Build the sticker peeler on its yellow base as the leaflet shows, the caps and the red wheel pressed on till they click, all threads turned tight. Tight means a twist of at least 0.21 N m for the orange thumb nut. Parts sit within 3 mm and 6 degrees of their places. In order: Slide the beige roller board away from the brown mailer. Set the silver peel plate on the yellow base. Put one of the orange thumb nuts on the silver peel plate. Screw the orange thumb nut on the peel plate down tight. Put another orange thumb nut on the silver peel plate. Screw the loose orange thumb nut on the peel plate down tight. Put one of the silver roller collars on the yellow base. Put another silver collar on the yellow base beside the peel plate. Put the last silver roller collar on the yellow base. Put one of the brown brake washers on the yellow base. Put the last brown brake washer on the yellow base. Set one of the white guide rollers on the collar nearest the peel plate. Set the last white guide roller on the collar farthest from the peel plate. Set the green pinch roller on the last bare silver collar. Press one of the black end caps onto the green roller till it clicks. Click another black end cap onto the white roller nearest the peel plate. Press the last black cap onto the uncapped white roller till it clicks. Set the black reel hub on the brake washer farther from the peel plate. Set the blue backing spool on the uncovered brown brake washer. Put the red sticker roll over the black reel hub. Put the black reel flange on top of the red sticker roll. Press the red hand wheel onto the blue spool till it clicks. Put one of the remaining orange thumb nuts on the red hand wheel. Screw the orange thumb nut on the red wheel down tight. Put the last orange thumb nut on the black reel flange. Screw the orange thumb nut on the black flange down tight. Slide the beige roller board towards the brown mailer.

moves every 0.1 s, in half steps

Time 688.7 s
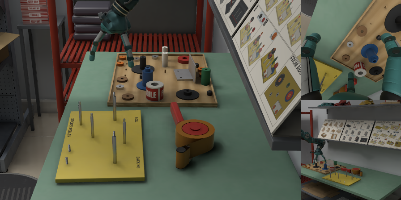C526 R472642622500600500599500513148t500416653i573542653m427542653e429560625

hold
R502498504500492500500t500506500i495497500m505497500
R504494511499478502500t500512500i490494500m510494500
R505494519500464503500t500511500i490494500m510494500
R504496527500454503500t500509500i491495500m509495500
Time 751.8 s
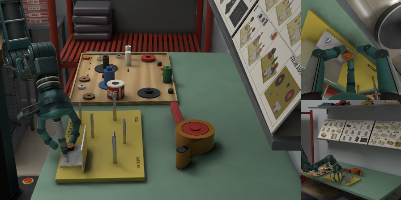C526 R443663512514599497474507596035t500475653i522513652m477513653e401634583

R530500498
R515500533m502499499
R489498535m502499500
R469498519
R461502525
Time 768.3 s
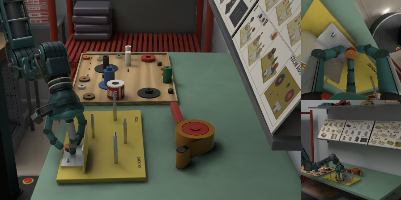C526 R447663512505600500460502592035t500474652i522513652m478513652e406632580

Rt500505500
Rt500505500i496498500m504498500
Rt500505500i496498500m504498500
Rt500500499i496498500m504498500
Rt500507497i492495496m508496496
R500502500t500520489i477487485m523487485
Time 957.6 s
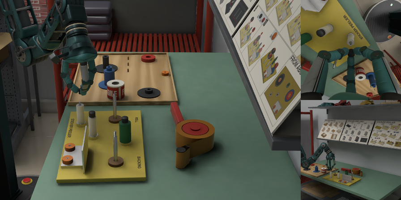C526 R451641550500600501461500592014t500485652i514508652m487507652e406628596

R490516490
R498504499
hold
hold
hold
R501508498
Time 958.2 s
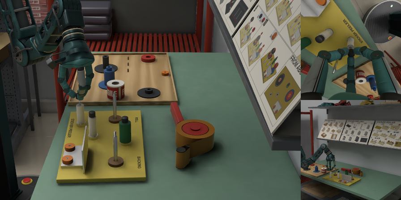C526 R450643548500600500462500592014t500485652i514508652m487507652e404628597

R503516497
R501522498
R500522500500502500500i494495497m505497498
R500514500i494495497
Ri494495497
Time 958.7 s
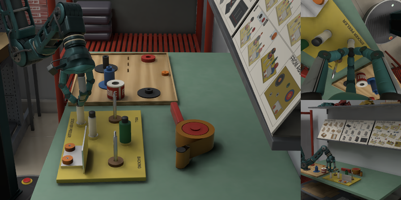C526 R450647548500600500462500593014t500485652i514508652m487508652e403629598

Ri495495497
Ri495495497m506496497
Rt500508497i491493495m510494495
Rt500518490i478486485m522487485
Rt500528481i467480471m534480471
R500504500t500531478i463478466m537479466
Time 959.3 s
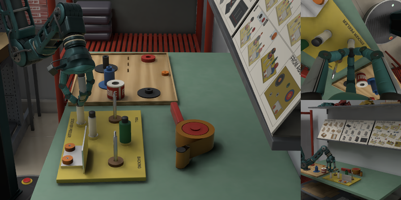C526 R450647548500600500462500593011t500487651i513507651m488507651e402629598

R500510500i464478466
R500514500i464478467
R500516500t500529479i464478467
R500522500i464478467
R498522499
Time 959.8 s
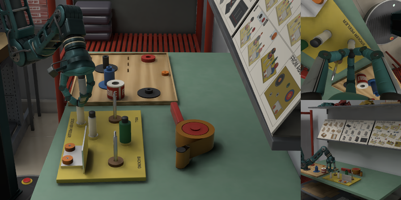C526 R450649548501600499462501593010t500488650i513507651m488507651e402629599

R498520499
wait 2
R498512499
R498504499
R498498499
R498492499
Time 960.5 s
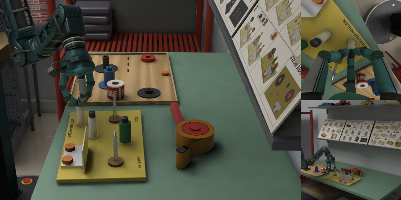C526 R450649548500600500462500593010t500488650i513507650m488507651e402629599

R498492499
R498492499
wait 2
Rt500516491i479488486m521488486
Rt500500499i499500500m501500500
Rt500499500i501500500m499500500
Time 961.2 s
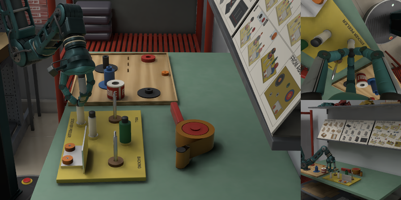C526 R450648548500600500462500593014t500486651i514508652m487508652e402629598

Rt500499500i501500500
Rt500499499i501500499m500500499
Rt500498499i501501499m499500499
Rt500491500i508504500m493504499
Rt500491502m491505500
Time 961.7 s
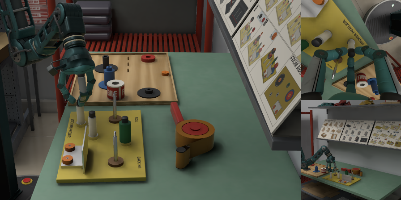C526 R450647548500600500462500593021t500482650i517510651m484509652e402629598

Rt500493502
Rt500496501i502501501m497502501
R505492507500498500500
R513474516500496500500
R532466536500490500500
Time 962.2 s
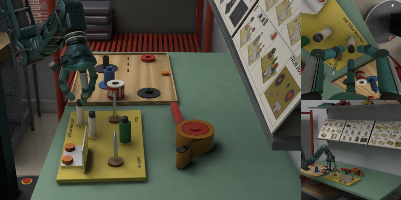C526 R452644550500600500461500592036t500474652i522513652m477513652e404629598

R552474563500484500500
R563486584500478500500
R563494597502476501500
R556496599502478501500
R551496603501478498500
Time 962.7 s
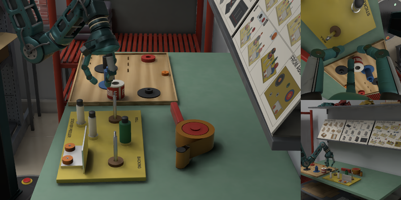C526 R467641573499600499444500583036t500474652i522513652m477513652e410628603

R543498606501478498500
R536500609501476498500
R529502611503476500500
R520502612503478500500
R513502614502478501500
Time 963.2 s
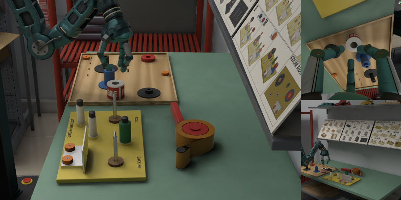C526 R475641601500600500428500570036t500474652i522513652m477513652e413627612

R506502613500478500500
R499504612501476498500
R491506613503476500500
R483508613502476501500
R478508610502478501500
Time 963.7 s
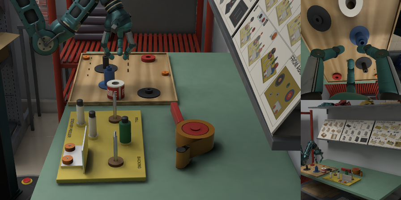C526 R473643630500600499415500553036t500474652i522513652m477513652e411627621

R470510607503478500500
R463512606503476500500
R455516603500476500500
R451522599500478500500
R455528582502482501500
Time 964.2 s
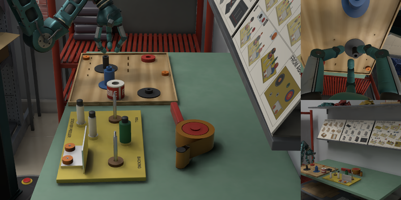C526 R463647657500600499406501535036t500474652i522513652m477513652e406628628

R463532558502486501500
R478526531503492500500
R491514511503496500500
hold
hold
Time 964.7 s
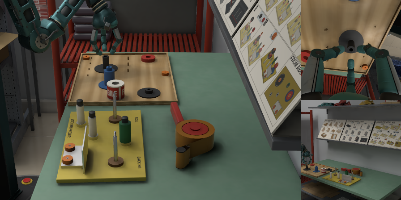C526 R459651663500600500405500530036t500474652i522513652m477513652e402629628

hold
hold
R499516502
R499534502
R497542500
R498534499
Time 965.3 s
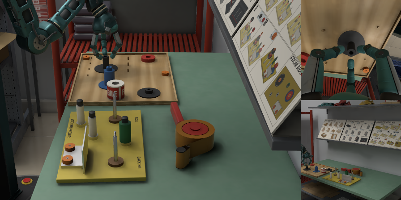C526 R459657663500600500405500530036t500474652i522513652m477513652e400629627

R500520500
hold
hold
hold
Rt500504500i496498500m504498500
hold
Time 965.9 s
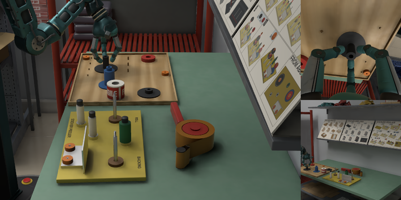C526 R459659663500600500405500530032t500476652i521512652m479512652e399629626

Rt500504500i496498500m504498500
Rt500504500i496497500m504498500
Rt500504500i496498500m504498500
Rt500504500i496497500m504497500
Rt500499500i499500500m504497500
Rt500502499i496498498m503498498
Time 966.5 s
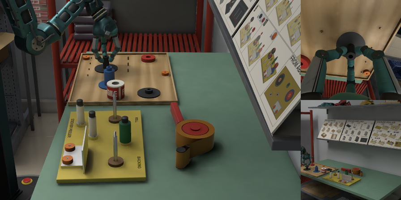C526 R459659663500600500405500530022t500481653i516509653m484509653e399629626

Rt500509496i488493494m511494494
Rt500513495i485491492m514492492
R501486498
R503460497t500511495
R513434487500504500500t500510495
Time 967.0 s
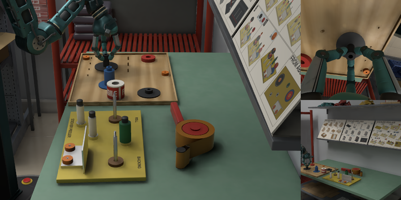C526 R459657663500600500405500530019t500482652i515509652m485509652e400629627

R528420469500508500500
R543422447499510502500t500511495i485491491m514492492
R554432430499514502500t500510495i486491492m513492493
R557446420500516500500t500512495i484490491m515491492
R555456410500518500500t500510495i486491492m513492493
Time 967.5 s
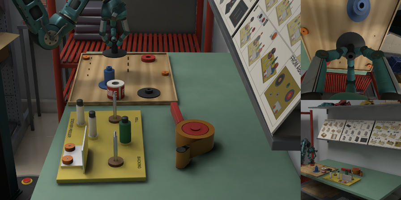C526 R470638649500600501408500540018t500482652i515509652m485508652e413625629

R548466405500516500500i486491492
R545472403498516499500i486491492m512493493
R539476398497518500500
R534480394497518500500t500511495i486491492m513492493
R528484392500518500500t500510495i487491492m512492493
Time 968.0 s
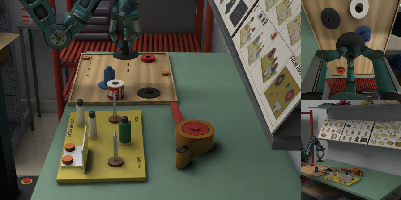C526 R480631626500600500415499552019t500482652i515509652m485508652e423622622

R521486391498518499500i487491492
R514488390498516499500i487491492
R508490388498516499500t500511495i486491492m513492493
R501492388500518500500i487491493m512492494
R495494388500518500500i487491493
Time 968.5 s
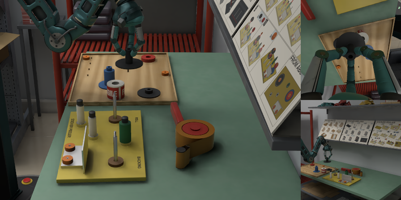C526 R484628597500600501424500565018t500482652i515509652m485508652e428620609

R488496387498516499500i487491492m512492493
R481498390498516499500t500510496i487491493
R474502392498516499500i487491493
R470504394497516500500i487491492m512492493
R469508408499514502500i487491492
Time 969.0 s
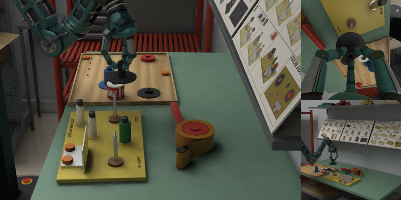C526 R479628569501600501434500575019t500482652i515509652m485508652e426620596

R474512430500510500500t500511495i486490492m513492493
R483512458498508499500i487491493m512492493
R491506482i487491493m512492493
Ri487491492m512492493
Ri487490492m512492493
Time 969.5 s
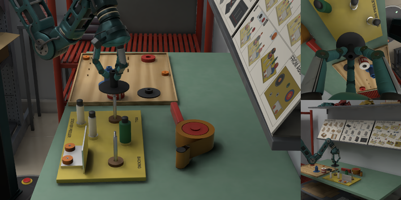C526 R475630556500600500440500580019t500482652i515509652m485508652e423620592

Ri487490492m512492493
Ri487490492m512492493
R500502500i487490492m512492493
R500510500i487490492m512492493
R500524500i487490492m512492493
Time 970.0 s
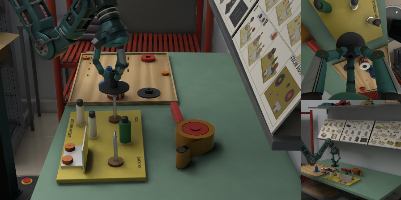C526 R475630556500600500440500580019t500482652i515509652m485508652e423620592

R500540500i487490492m512492493
R499552502i488490493m512492494
R499562502i488490493m512492494
R500566500i488490493m512492494
R500566500i488490493m512492493
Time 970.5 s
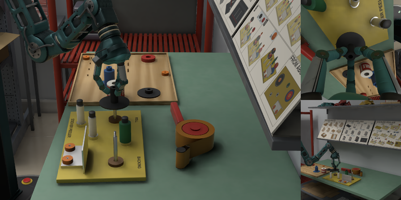C526 R475645556500600500440500580019t500482652i515509652m485509652e416624596

R500560500500500500500t500512494i486489491m514491491
R499548502t500511495i488490493m512492493
R499534502i487489492m513491493
R500518500i488490492m512492493
Ri488490492m512492493
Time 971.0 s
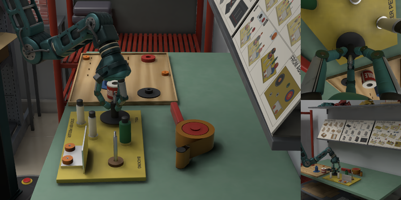C526 R475656556500600500440500580018t500482652i515509652m485508652e411627598

Ri488490493m512492493
Ri488490493m512492493
Rt500508496i491492495m509494495
Rt500503499i497497499m503498499
Rt500499500i501500500m499500500
Rt500499500
Rt500498500i501501500m499501500
Rt500498500i502501500m498501500
Rt500494500i506503500m494503500
Rt500489500i510506500m490506500
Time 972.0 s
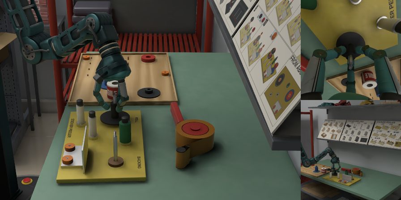C526 R475656556500600500440500580030t500476652i520512652m480511652e411627598

Rt500490500i510506500m490506500
Rt500493500
Rm496502500
hold
R500496500
R500474500
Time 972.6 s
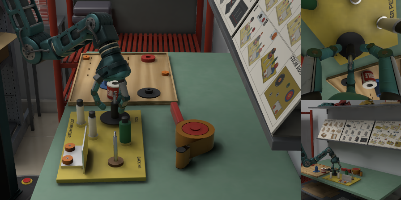C526 R475656556500600500440500580050t500467652i529516653m471516652e411627598

R502446501
R504420508500498500500
R505414519
R510436554500494500500
R514468588502492501500
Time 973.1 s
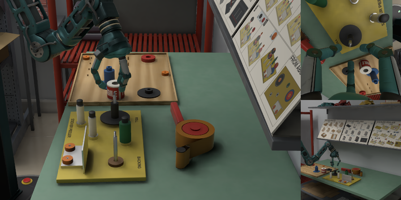C526 R476638561501600500438501579050t500467652i529517653m471517652e419623597

R513488608502490501500
R507496612502488501500
R500500611500488500500
R493504610500488500500
R486506610502488501500
